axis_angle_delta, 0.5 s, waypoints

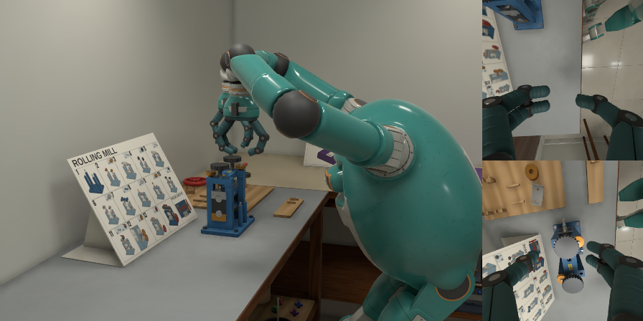R 463 -106 1053, 2 -2 -100, -93 37 -3, 73, tips 0 -46 145, 12 44 146, -12 44 146. L 410 211 1076, 0 1 -100, -93 36 1, 34, tips 0 26 130, 12 -25 130, -12 -25 130. Base. Camera 313 1592 1369, 7 -97 -22, -100 -7 -1

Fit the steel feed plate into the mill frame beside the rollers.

right position: 1.4 -7.1 -6.5; rotation: -0.13 -0.05 0.99 32.9; gripper: 7.8; thumb: 0.0 -0.2 0.0; index: 0.0 0.2 0.0; middle: 0.0 0.2 0.0
left position: 0.0 0.0 0.0; gripper: 3.4; thumb: 0.0 0.0 0.0; index: 0.0 0.0 0.0; middle: 0.0 0.0 0.0
base: 0.0 0.0 0.0
